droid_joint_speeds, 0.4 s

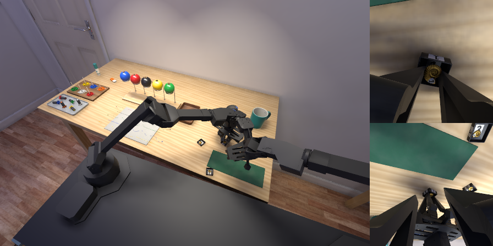R joints 69 15 99 -23 45 50, 292 -36 131, 40 25 -88, -53 85 0, 30. L joints 52 51 55 -4 67 27, 432 20 20, 13 -6 -99, 43 90 0, 16. Camera -132 29 707, 64 25 -73, 36 -93 0

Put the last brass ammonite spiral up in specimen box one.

[0.00, 0.00, 0.00, 0.00, 0.00, 0.00, 0.54, 0.00, 0.00, 0.00, 0.00, 0.00, 0.00, 0.52]
